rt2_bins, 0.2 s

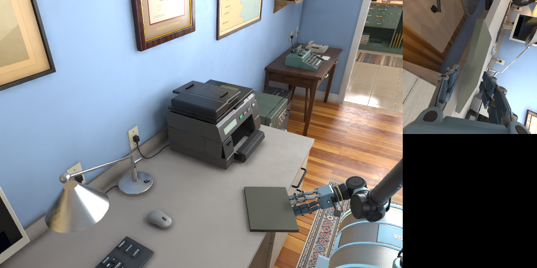R 12 -410 25, 47 -80 -39, 20 -33 92, 58. Camera 1002 -269 961, -72 -45 -53, -52 85 -1

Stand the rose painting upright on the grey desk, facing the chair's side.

0 137 113 121 129 127 126 151
